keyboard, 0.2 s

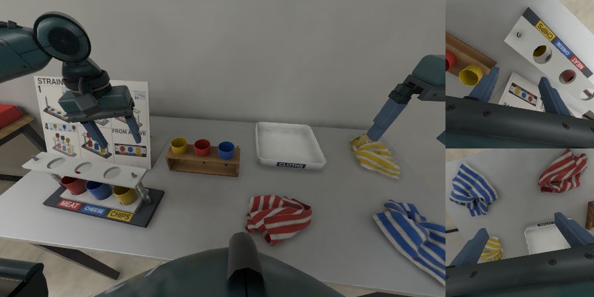R 332 183 232, 0 100 0, -100 0 10, 110. L -247 260 309, 0 100 0, -97 0 -25, 66. Base. Head 6 43. Camera 478, 0 68 73, 100 0 0

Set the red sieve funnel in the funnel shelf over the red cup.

L> d22 f1 w12 q8
